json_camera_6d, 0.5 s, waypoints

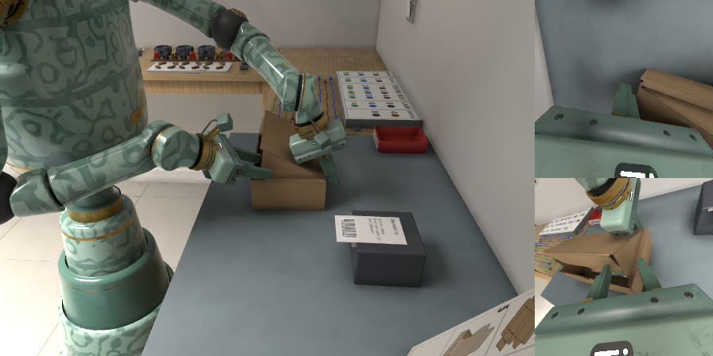R -15 -25 865, 79 16 59, 39 60 -69, 46. L 144 2 906, 40 81 43, -91 31 26, 0. Base. Camera 518, -2 -87 -50
{"right": {"position": [-0.015, -0.025, 0.865], "rotation": [0.463, -0.782, -0.417, 0.392, 0.603, -0.695], "gripper": 0.046}, "left": {"position": [0.144, 0.002, 0.906], "rotation": [-0.076, 0.503, -0.861, -0.912, 0.315, 0.264], "gripper": 0.000}, "base": [0.000, 0.000, 0.000]}

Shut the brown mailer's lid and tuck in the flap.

{"right": {"position": [-0.042, -0.020, 0.849], "rotation": [0.450, -0.805, -0.386, 0.401, 0.568, -0.718], "gripper": 0.046}, "left": {"position": [0.150, 0.000, 0.904], "rotation": [-0.079, 0.500, -0.862, -0.754, 0.536, 0.380], "gripper": 0.000}, "base": [0.000, 0.000, 0.000]}
